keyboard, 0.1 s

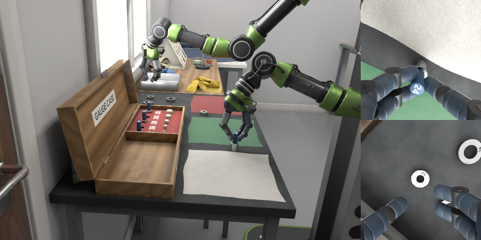R -129 356 1439, 0 100 -1, 78 -1 -63, 30, tips 0 -24 146, 12 23 147, -12 23 147. L 186 413 930, 0 100 0, -96 0 -28, 3, tips 0 11 144, 12 -11 147, -12 -9 146. Base. Camera 464, 1 36 93, 100 -3 0

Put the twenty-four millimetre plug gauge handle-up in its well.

R> x1 L> r5 x3
